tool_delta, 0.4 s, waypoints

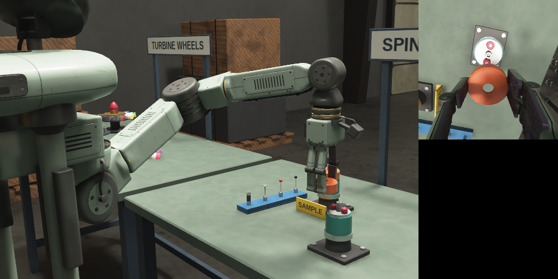R 253 339 1074, -1 100 0, -68 -1 -73, 57. Base. Camera 502, -1 21 98, 100 3 0

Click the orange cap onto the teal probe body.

R538500524501500500491 B500500500
